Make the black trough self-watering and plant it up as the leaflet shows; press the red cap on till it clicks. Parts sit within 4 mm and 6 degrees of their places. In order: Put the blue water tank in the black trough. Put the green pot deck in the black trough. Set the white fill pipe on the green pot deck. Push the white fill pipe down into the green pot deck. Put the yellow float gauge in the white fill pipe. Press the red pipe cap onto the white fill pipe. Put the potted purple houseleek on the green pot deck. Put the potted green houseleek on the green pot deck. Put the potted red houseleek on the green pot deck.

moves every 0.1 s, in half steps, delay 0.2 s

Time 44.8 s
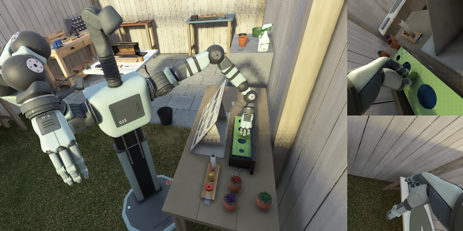C537 R440572316500600499554499416081t513490603i518589604m503590605r489590602e373544369 L574684441503600505536494593001t513470604i518455605m504456605r489461602e539583477

L502504502496502501500
L500506502
L498508500
L498508500
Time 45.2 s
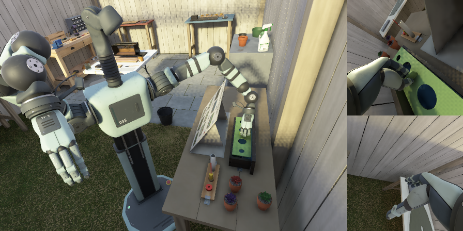C537 R440572316500600499554499416081t513490603i518589604m503590605r489590602e373544369 L575686442502600502538497593001t513470604i518455605m504456605r489461602e540587478

L496508501
L496508501
L496506501
L494506501
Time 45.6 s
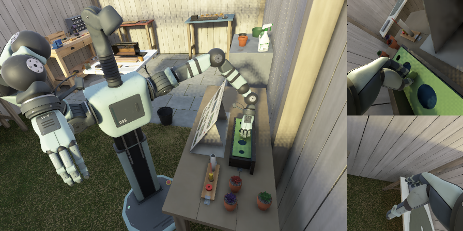C537 R439572316500600499554499416081t513490603i518589604m503590605r489590602e373544369 L575688442502600502538497593001t513470604i518455605m504456605r489461602e541588478

L494504501
L494502501
hold
hold
